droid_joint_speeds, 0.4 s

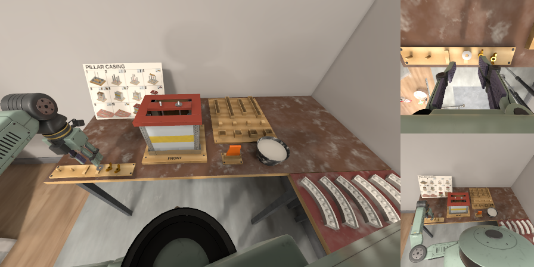R joints -88 100 83 100 79 95 2, 631 301 78, 0 0 -100, -26 -96 0, 48. Torso joints 612. Base. Head -17 47. Camera 232 -24 529, 65 -20 -73, -30 -95 0

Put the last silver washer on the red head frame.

[0.03, -0.11, 0.14, 0.01, 0.14, -0.12, -0.01, 0.66, 0.000, 0.000, 0.000, 0.000, 0.00, 0.00]
